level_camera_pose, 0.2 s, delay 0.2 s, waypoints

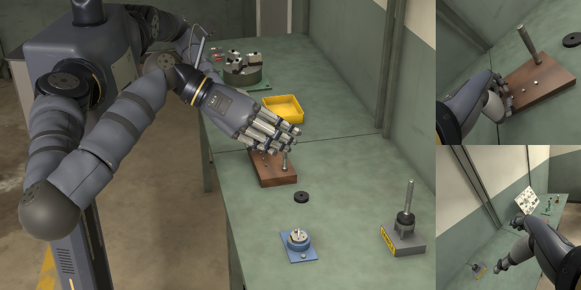R 79 517 909, 72 60 35, 46 -3 -89, 96, tips 15 -12 123, 21 106 124, 4 106 125, -13 107 122, -28 104 102. L 86 976 1535, 6 100 1, -98 6 -18, 5, tips 18 -32 106, 18 -61 108, 7 -43 74, -10 -40 66, -21 -39 59. Base. Camera 1023, -3 53 85, 100 5 0
R520629477572560535546497411096t500500500i500500500m500500500r500500500l500500500 L521744634506600501402506482005t500500500i500500500m500500500r500500500l500500500 B500500500

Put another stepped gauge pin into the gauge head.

L521745634506600501402507482006i500501500r500500499
